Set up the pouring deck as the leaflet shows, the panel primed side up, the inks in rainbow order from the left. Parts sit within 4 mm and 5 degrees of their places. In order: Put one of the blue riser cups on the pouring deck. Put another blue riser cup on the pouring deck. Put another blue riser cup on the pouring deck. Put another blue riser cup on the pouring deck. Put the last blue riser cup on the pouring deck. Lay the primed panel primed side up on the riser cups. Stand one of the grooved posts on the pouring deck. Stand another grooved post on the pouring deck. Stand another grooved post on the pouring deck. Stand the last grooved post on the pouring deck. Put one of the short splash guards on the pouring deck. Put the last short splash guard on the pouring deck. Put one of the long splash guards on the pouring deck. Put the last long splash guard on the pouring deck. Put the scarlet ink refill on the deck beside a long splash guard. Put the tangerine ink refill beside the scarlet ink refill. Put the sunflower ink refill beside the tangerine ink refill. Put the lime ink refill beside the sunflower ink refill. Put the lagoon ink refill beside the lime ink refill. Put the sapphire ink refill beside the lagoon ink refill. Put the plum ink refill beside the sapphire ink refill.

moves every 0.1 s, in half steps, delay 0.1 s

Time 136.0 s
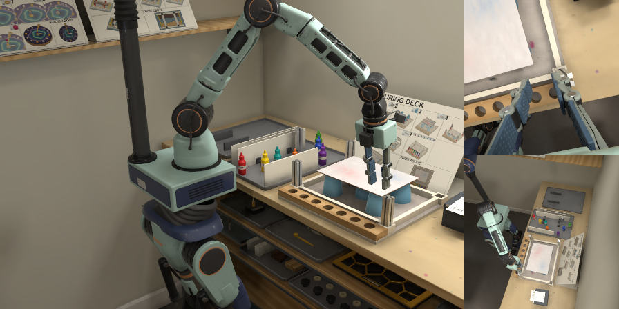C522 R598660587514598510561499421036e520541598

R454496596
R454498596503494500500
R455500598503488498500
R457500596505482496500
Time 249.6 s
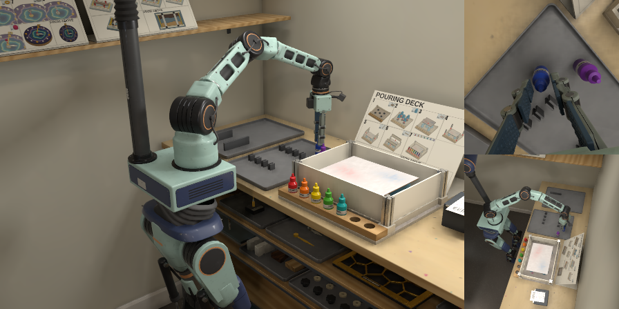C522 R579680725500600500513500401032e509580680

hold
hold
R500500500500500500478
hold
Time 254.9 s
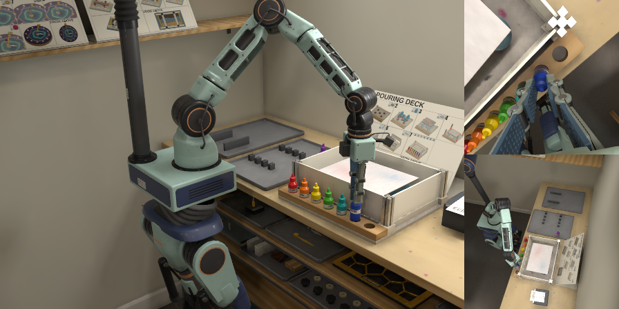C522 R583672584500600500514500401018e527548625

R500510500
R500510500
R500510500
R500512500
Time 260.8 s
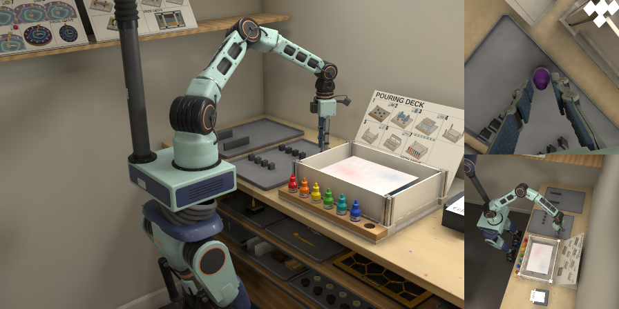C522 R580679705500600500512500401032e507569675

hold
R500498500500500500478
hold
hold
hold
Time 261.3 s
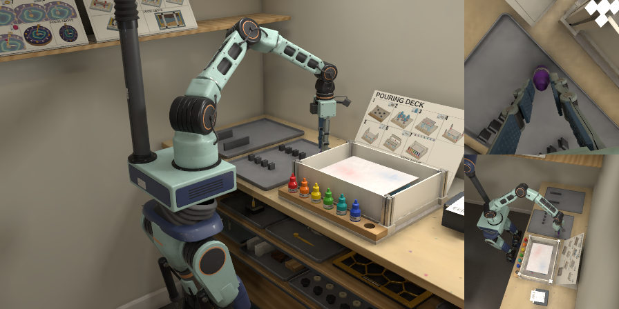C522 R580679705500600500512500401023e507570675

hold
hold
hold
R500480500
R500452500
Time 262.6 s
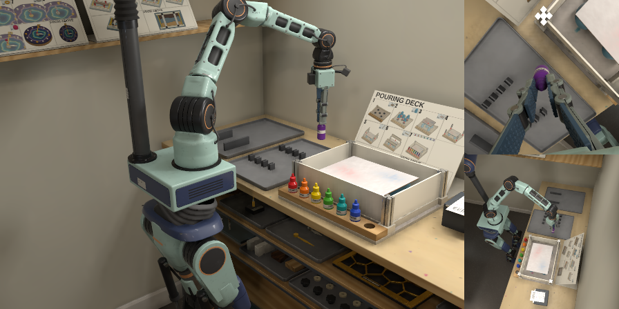C522 R575647690500600501512501401018e496548661

R464486397e467456448
R467496398
R470500395
R475500392497498500500
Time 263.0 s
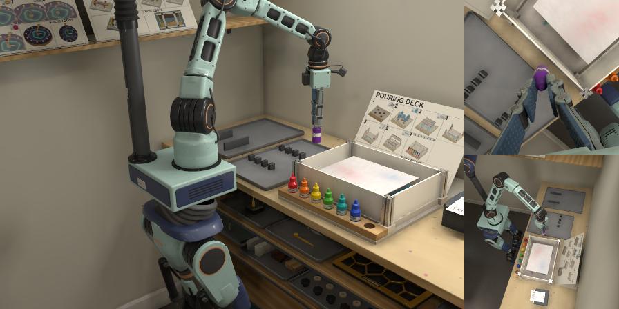C522 R568643671500600501512501401018e489537648

R484500390
R491500390
R501500390
R508500390
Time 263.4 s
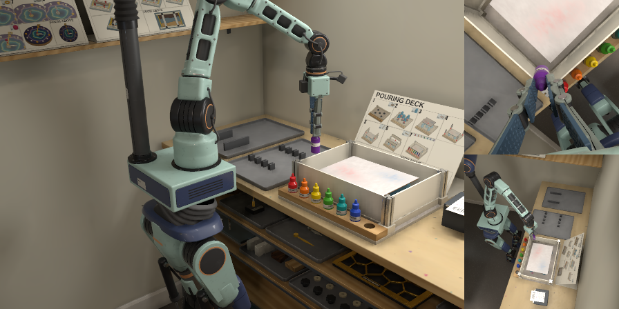C522 R563643645501600501513501401018e486530635

R518500393498500501500
R526500397
R536500397e540512503
R541500400
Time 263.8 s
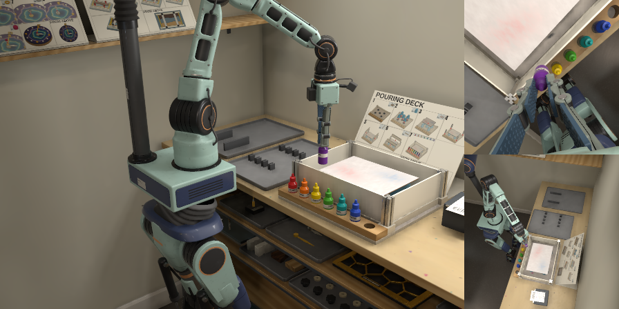C522 R566643621500600501513501401018e491530629

R548500403
R552502402
R555510405
R553520407
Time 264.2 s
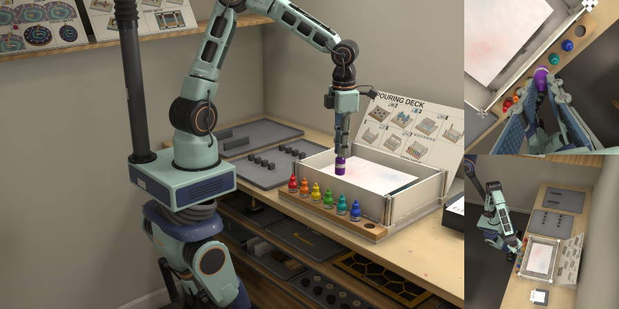C522 R576643600499600501513501401018e504534629

R549534412499498498500
R545550420e576546479
R539572434e573550481
R528588454e564548483
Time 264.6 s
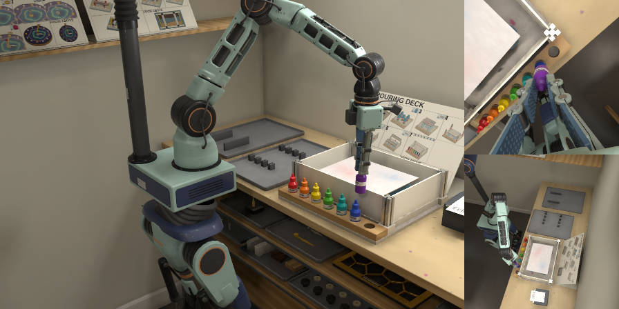C522 R587650580499600501514501401018e521543624

R515582474
R506568491
R500540500
R500516503
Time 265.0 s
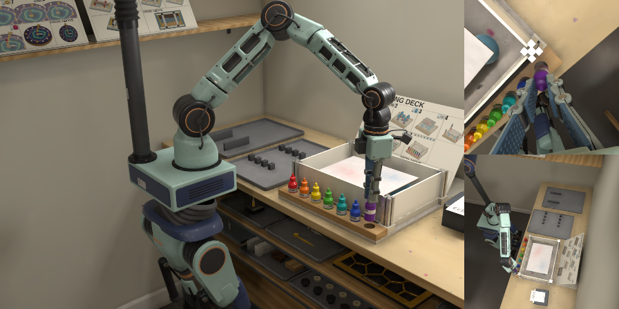C522 R591668573499600501514501401018e533552620

hold
hold
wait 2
R500502500
hold
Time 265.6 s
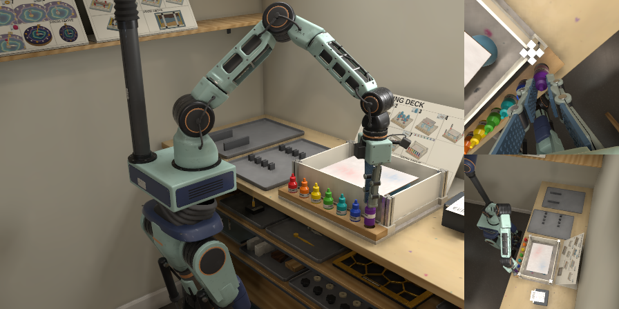C522 R591670573500600500514500401018e533553621

R498506501
R498510501
R500512500
R500512500
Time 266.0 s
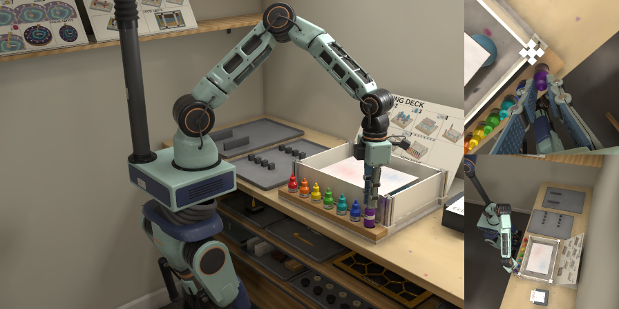C522 R591671574500600500514500401018e534553620

R500510500
R500512500
R500512500
R500510500
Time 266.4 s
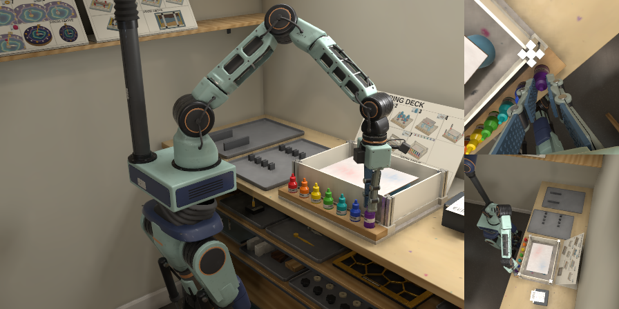C522 R591674574500600500514500401018e535555620

R500510500
R500510500
R500510500
R500508500
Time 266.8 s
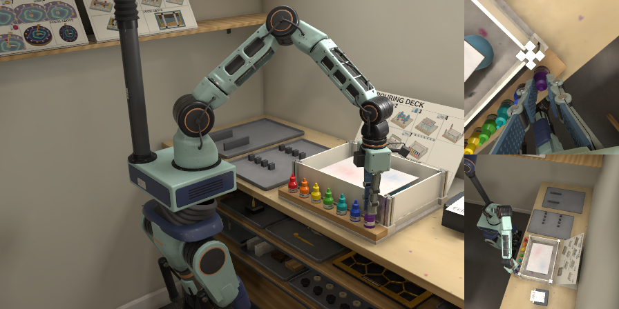C522 R591676574500600500514500401018e536556620

hold
hold
R500500500500500500514
hold
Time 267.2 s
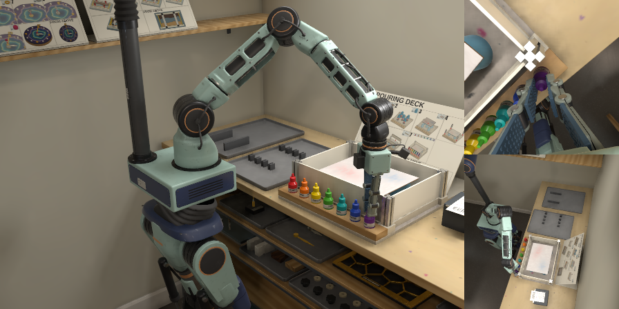C522 R591677574500600500514500401018e536556620

hold
hold
R500498500
R500478500
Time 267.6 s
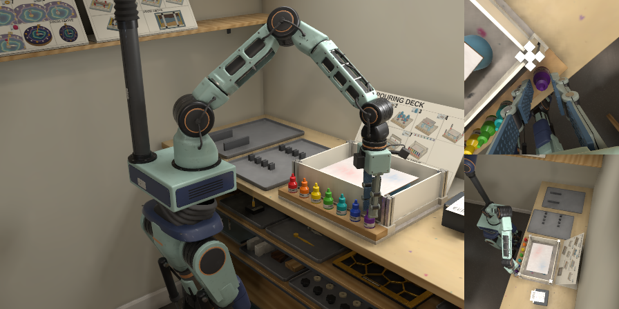C522 R591677574500600500514500401032e536556620

R500452500
R495424496
R488408491e460462507
R473406480
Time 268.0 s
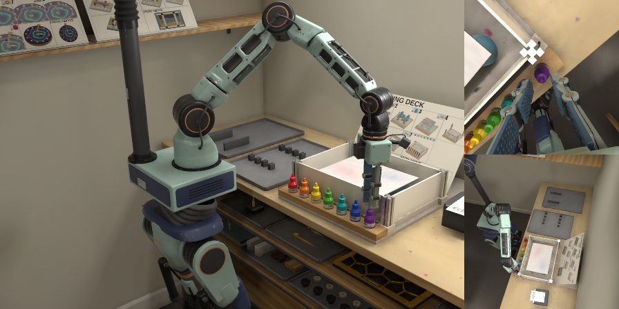C522 R591667573500600500514500401032e532551620

R455416466
R449438461
R454460464
R475482479
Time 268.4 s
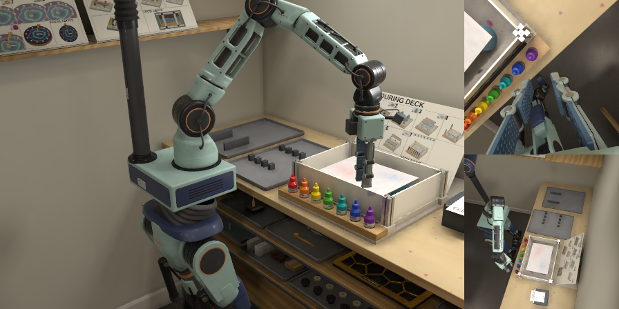C522 R582649567500600500514500401032e521542618

R492494493
hold
hold
hold
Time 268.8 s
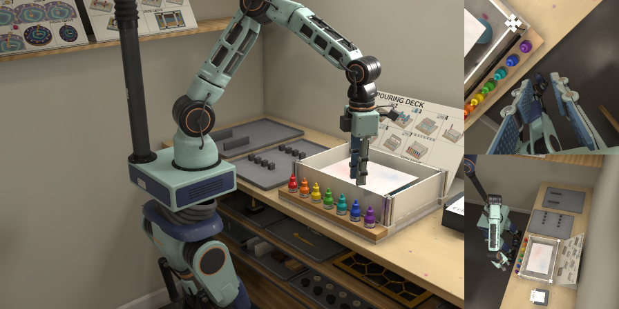C522 R579647564500600500514500401032e519540617

hold
hold
hold
hold
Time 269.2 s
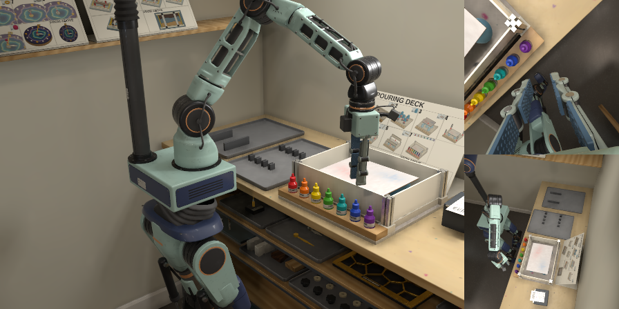C522 R579647564500600500514500401032e519540617

hold
hold
hold
hold
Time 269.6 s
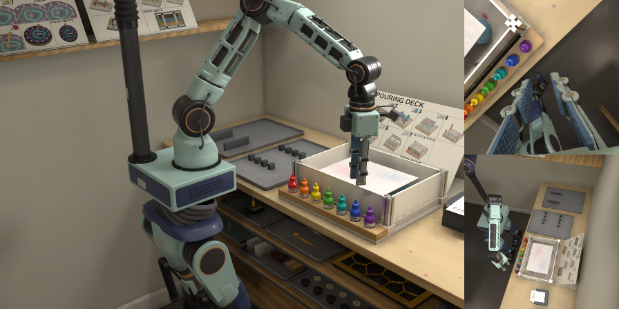C522 R579647564500600500514500401032e519540617

done
